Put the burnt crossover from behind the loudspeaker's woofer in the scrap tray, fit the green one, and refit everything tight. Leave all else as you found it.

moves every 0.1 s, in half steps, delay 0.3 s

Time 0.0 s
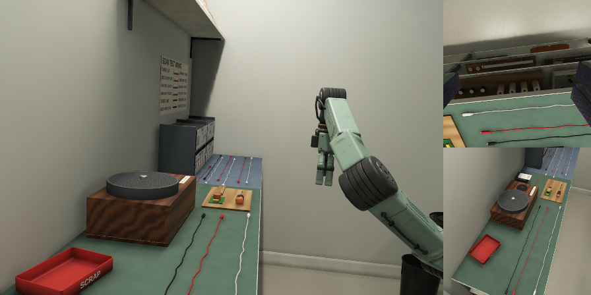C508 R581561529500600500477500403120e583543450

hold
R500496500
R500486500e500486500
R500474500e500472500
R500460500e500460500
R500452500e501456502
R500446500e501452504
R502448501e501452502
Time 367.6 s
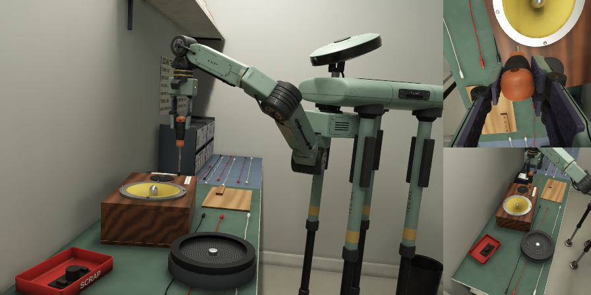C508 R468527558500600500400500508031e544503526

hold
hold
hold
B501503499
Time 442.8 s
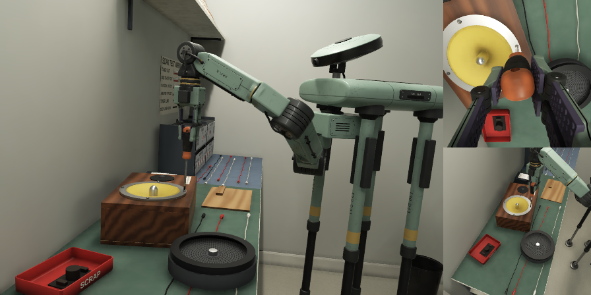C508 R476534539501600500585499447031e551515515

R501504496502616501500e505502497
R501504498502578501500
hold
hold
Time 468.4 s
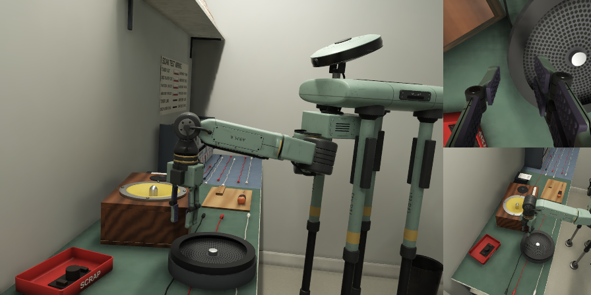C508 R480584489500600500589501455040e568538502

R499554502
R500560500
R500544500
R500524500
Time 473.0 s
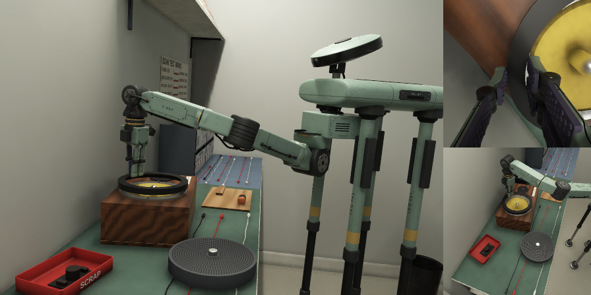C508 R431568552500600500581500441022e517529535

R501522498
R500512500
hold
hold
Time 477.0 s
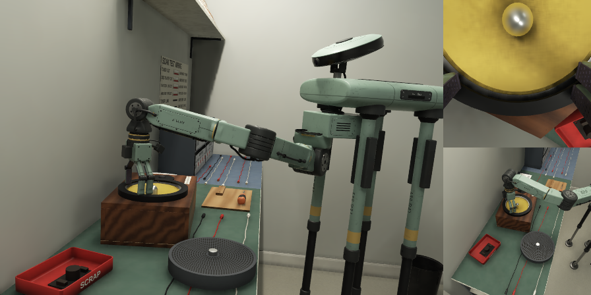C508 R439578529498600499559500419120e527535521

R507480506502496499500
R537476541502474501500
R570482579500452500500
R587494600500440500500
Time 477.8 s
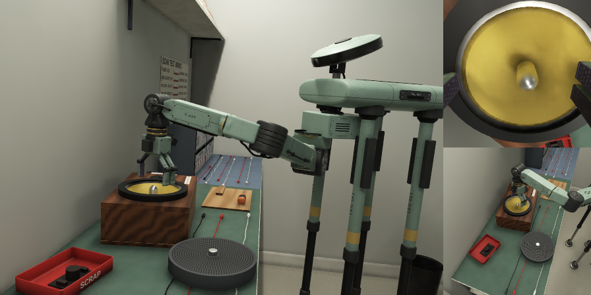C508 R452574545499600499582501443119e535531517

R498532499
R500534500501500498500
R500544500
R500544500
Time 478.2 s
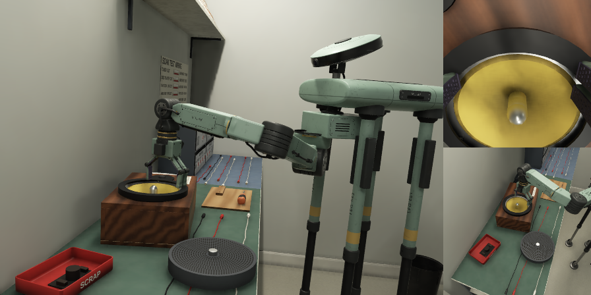C508 R457577551499600500588501453120e539531514

R498540501
R498526501
R499508502
R499492502
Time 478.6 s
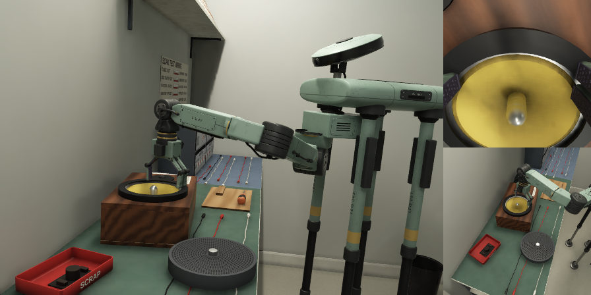C508 R457578550500600500588500453120e539531515

R499478502
R500478500
hold
hold
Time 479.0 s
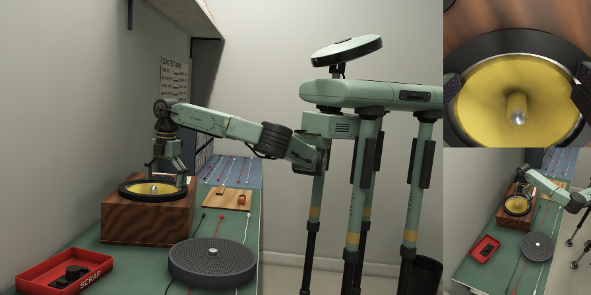C508 R457577551500600501588500453119e539531515

R500500500
R500494500
R501464498
R505436491500500500460
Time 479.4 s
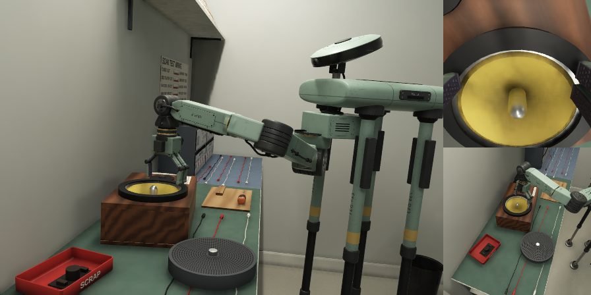C508 R457574551500600500588500453119e539529515

R526436459500500500460
R549464420500500500460
R565496391500500500460
R571516384500500500460
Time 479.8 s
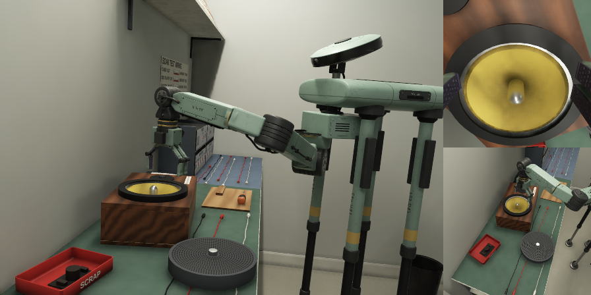C508 R459565548500600500588500453116e541525516

R571526384500500500460
R568526386500500500460
R568526386501500498461
R571528384e582512481
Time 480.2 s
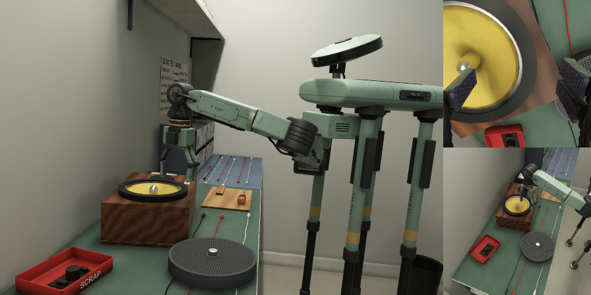C508 R473566525499600500588501453083e559528507

R569534384498500499500e581492491
R568540386e576496494
R563552397
R557562406
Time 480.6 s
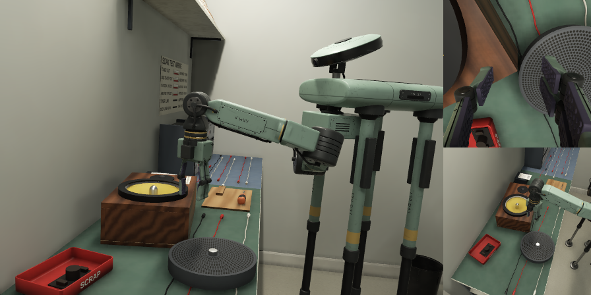C508 R487572501499600501588501453046e576531503

R545558427
R533544447
R516524471
R505506491
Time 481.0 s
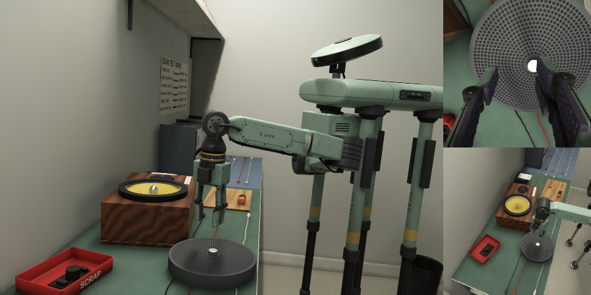C508 R499583482499600501588501453044e587536501

hold
hold
hold
R500520500
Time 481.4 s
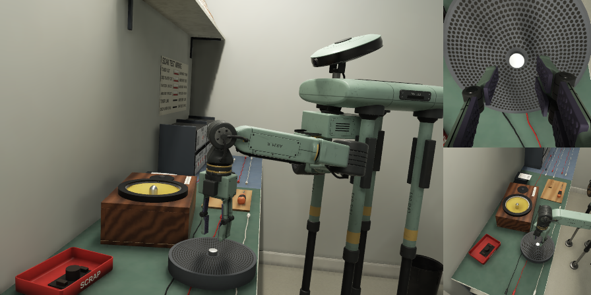C508 R501586478499600500588501453044e588538501

R499540502
R500554500
R500548500
R502538501
R499530502
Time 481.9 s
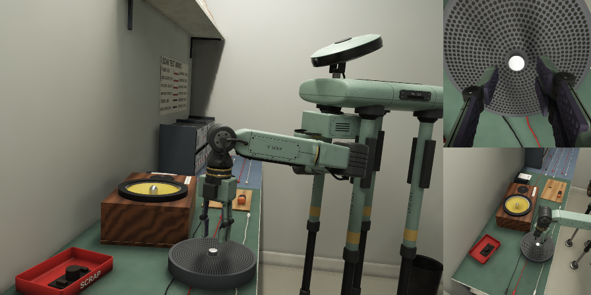C508 R501591479500600500588500453044e589541500

R500516500
R500506500
hold
R500500500500500500469
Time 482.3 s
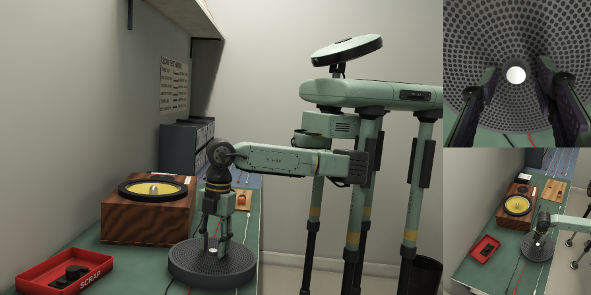C508 R501599479499600500588500453044e590544500

hold
hold
hold
hold
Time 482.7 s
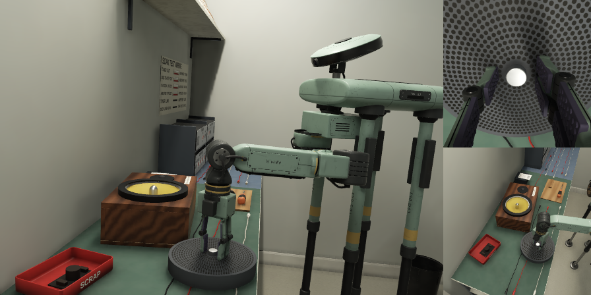C508 R502599479500600500588500453043e590544500

hold
hold
hold
hold
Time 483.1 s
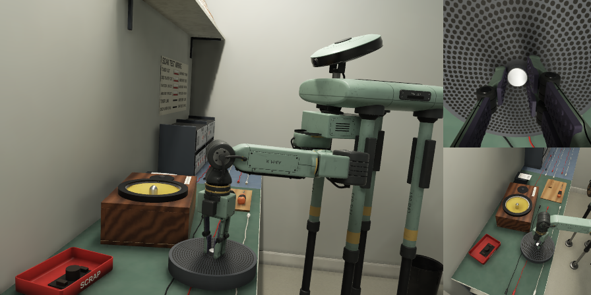C508 R502599479499600500588500453022e590544500

hold
hold
hold
R500478500
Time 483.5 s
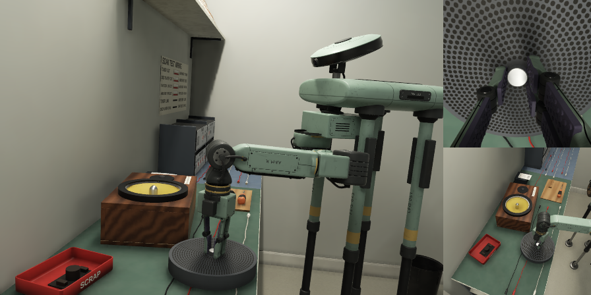C508 R502599479499600500588500453022e590544500

R500450500
R500412500
R500384500
R500366500
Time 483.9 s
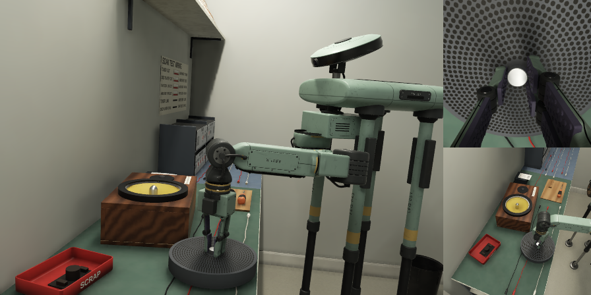C508 R502595479499600500588500453022e589542500

R497366505
R476384527
R452406553
R431442581
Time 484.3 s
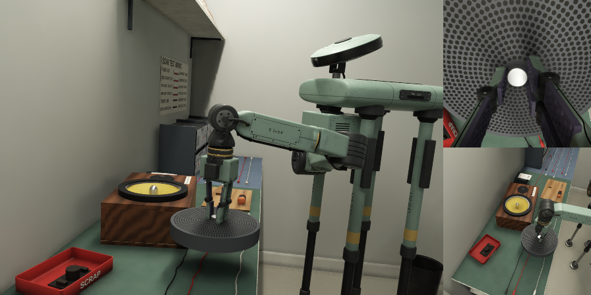C508 R502569479499600500588501453022e586530503

R418472598
R412490605
R406492609
R409490606
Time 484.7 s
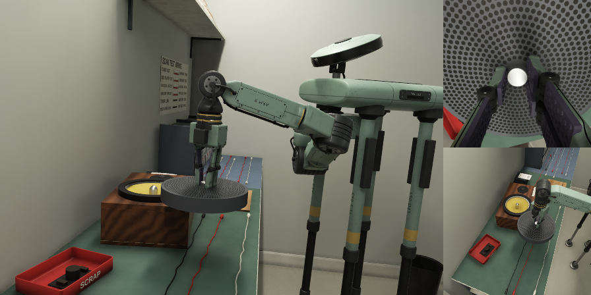C508 R491556491500600500588500453022e578523505

R409488608
R412490605
R409492606
R416504597
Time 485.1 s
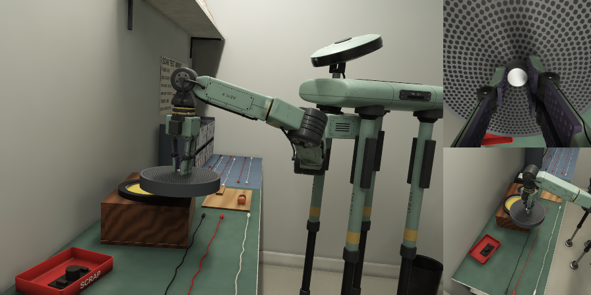C508 R472554512500600500588500453022e561520509

R425516585
R455540552
R482552520
R500540500
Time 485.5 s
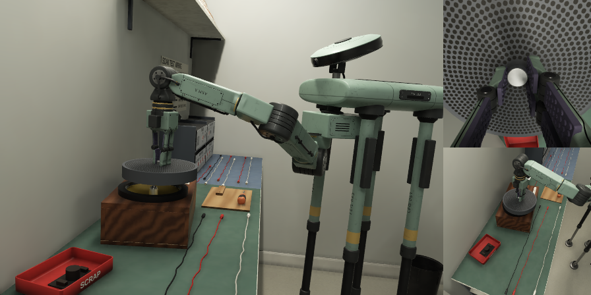C508 R453554535500600500588500453022e538519521

hold
hold
R500500500
R501502498
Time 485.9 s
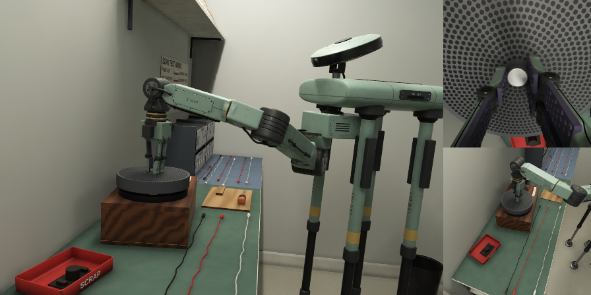C508 R450562538499600500588500453021e536522520

R500514500
R499526502
R499532502
R500526500
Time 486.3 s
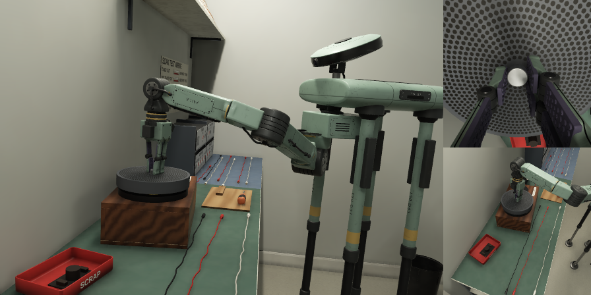C508 R450563538499600500588500453021e537522520

R500514500e501500498
hold
hold
hold
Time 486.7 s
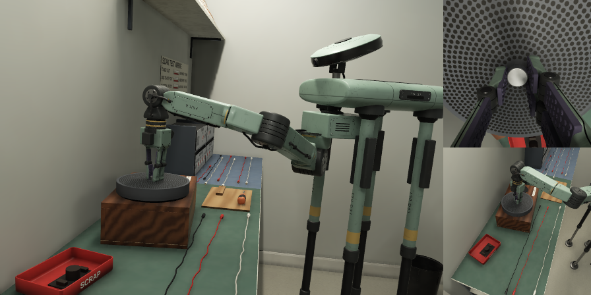C508 R450568538500600500588500453022e537524518

R500510500
R500520500
R500528500
R498534499
R498540499
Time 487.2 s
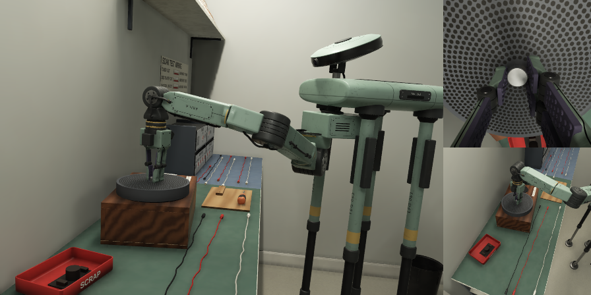C508 R450568538499600500588501453022e537524518

R498542501
R498544501
R498542501
R498530501
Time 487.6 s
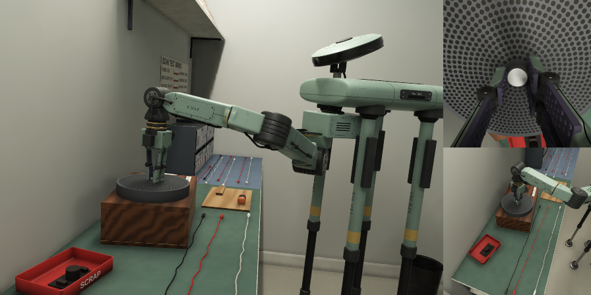C508 R450569538498600499588501453021e537525518

R498516501
R498504501
R498494501
R498492501
hold
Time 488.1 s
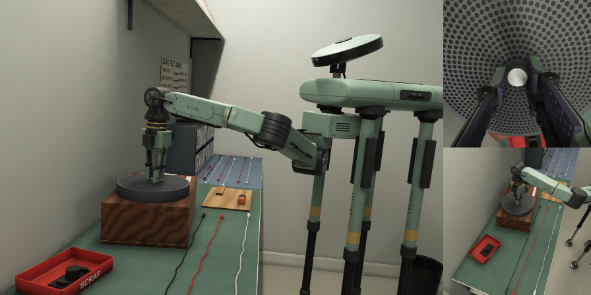C508 R450569538499600500588501453021e537524518

hold
R498496501
R498500501500500500522
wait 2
R500502500
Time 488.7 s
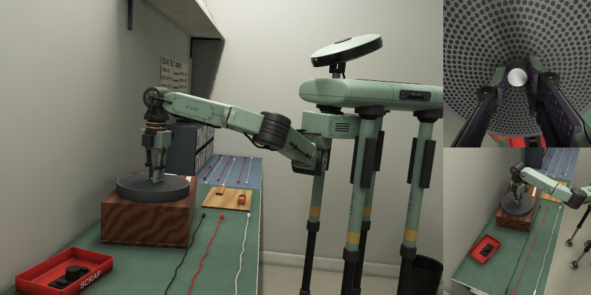C508 R450569538499600500588501453022e537524518

hold
hold
hold
hold
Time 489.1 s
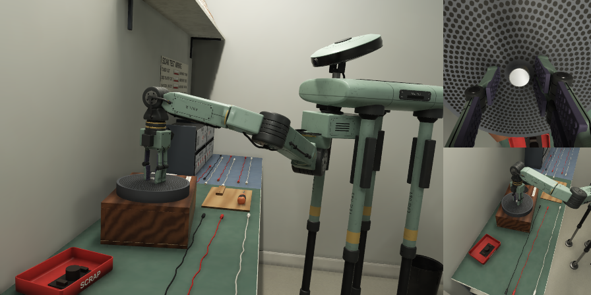C508 R450569538499600500588501453044e537524518

R500476500
R503450497500498500460
R520430489500494500460
R540430476500488500460
R571454453500476500463
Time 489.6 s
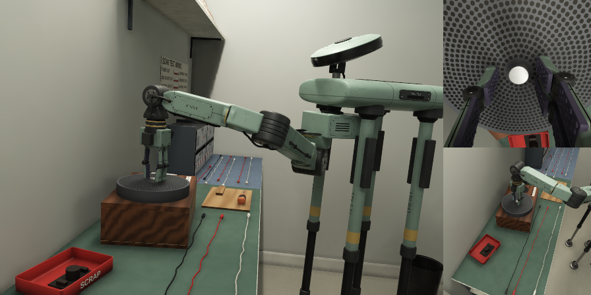C508 R450564538499600500588501453042e537522519

R596482437500468500500
R609498428501464498500
R613504427501462498500
R608516430501462498500e616496471
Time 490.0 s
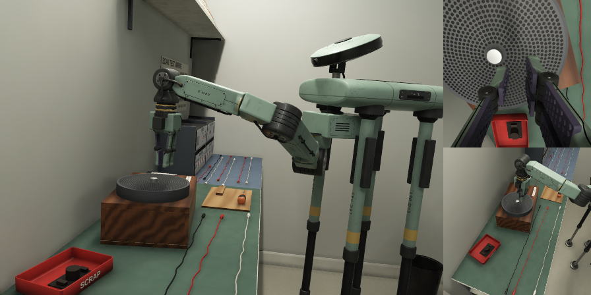C508 R463554529499600500594501467011e550517515

R598534437501466498500
R565572458501478498500
R528604483
R505610497501498498500
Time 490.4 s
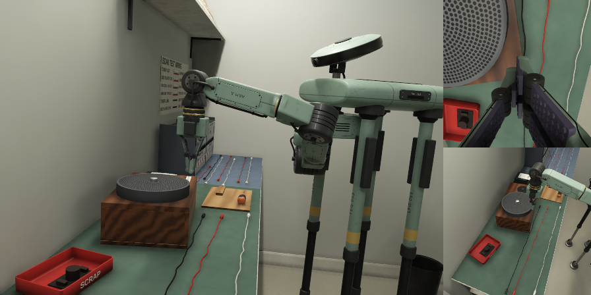C508 R485557515499600500600501492000e574517508

R500590500
R500568500
R500548500
R500528500
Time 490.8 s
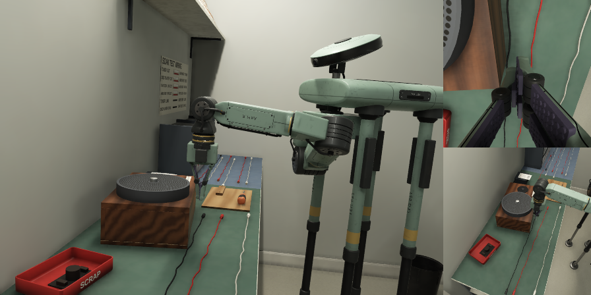C508 R489575513500600500600500496000e578524505

hold
hold
hold
R490498499
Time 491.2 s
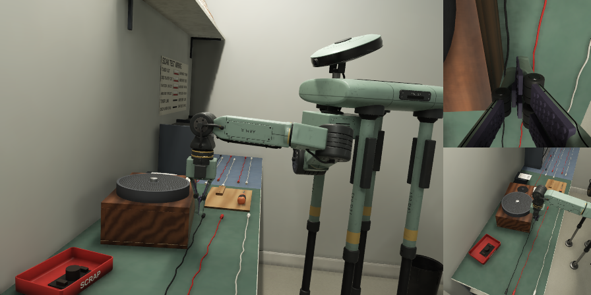C508 R489584513500600500600500496000e579529503

R481500501
R475500501
R477500500
R477500500
R467500499
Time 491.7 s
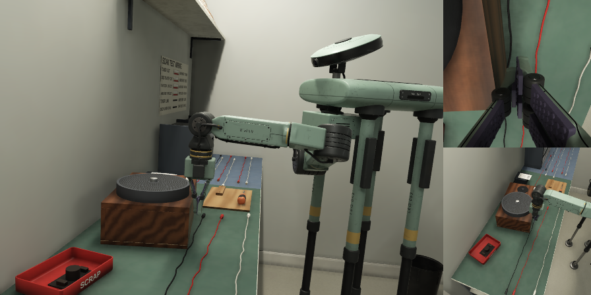C508 R487584513500600500600500496000e577529503

R459500499
R457500505
R460500512
R461500514
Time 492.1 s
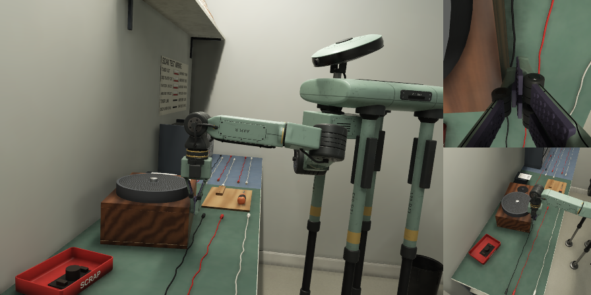C508 R484584512501600500600499497000e572529503

R461500514
R460500516
R462500517
R465500515
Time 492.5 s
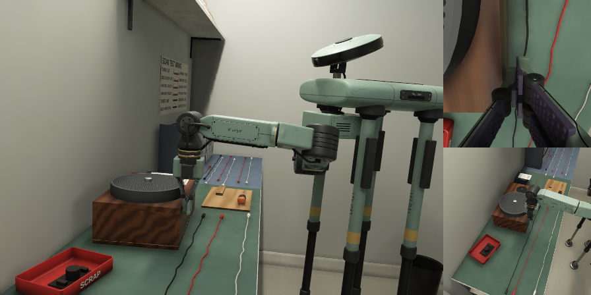C508 R479584511501600499600499498000e567529504

hold
R480500513
hold
hold
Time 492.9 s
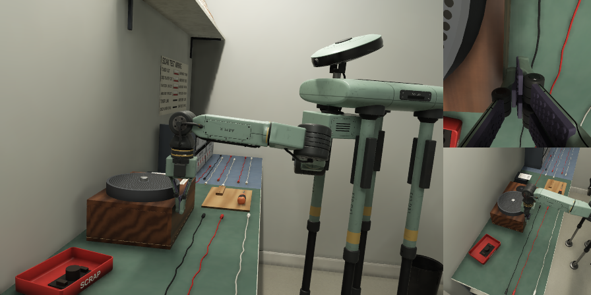C508 R474584512501600499600499498000e563530505

R510500509
R535494507
R550466499
R546430498500502500540
R538400506500512500540
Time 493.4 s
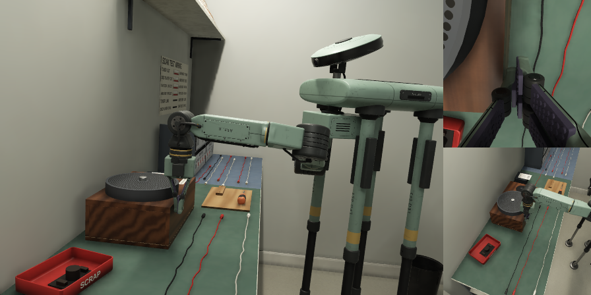C508 R474584513500600500600500497000e564530505

R534382522500526500540
R537378541500548500540
R538384560501566498540
R538392568501576498540e504464518
